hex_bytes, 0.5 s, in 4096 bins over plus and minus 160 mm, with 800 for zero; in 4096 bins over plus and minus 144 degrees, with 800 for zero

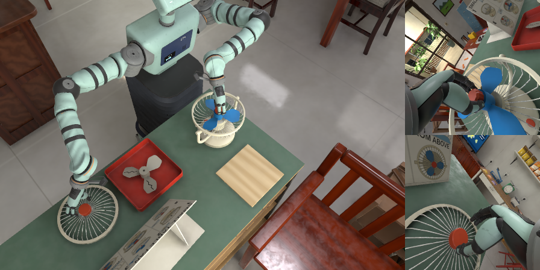R -443 1132 387, 0 100 0, -55 0 -84, 58, tips 12 4 105, 18 74 106, 3 75 106. L 73 1051 781, 1 100 1, -33 0 94, 23, tips 14 -22 104, 18 -57 105, 3 -58 105. Base. Camera 1230, 1 85 53, 100 -1 0

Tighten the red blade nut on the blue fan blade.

8008008008008008004788008008008008008008008008007F48158087FB800B54E6C800800800800800800800800800800800800
